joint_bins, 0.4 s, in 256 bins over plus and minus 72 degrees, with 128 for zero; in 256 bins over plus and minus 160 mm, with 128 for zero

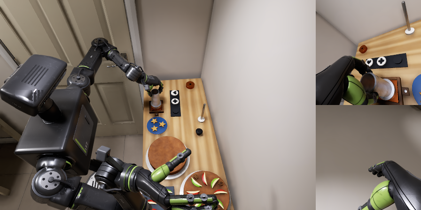R joints 58 14 -2 134 -11 -89 94, 485 -276 572, 94 30 17, 27 -94 21, 96, tips 15 -12 123, 21 106 124, 4 106 125, -13 107 122, -28 104 102. L joints 73 84 -78 137 48 -83 85, 384 353 145, 0 0 -100, -87 -49 0, 42, tips 16 -18 124, 24 -75 125, 6 -75 125, -10 -40 60, -21 -39 54. Torso joints 467. Base. Camera 416 -413 992, -2 62 -78, 100 -3 -5

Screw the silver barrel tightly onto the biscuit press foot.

128 128 128 128 128 128 128 255 128 128 128 128 128 128 128 128 128 128 128 128 128 128 128 123 144 130 115 165 180 37 73 128 128 128 128 128 128 128 128 128 128 127 127 128 127 127 128 128 128 128
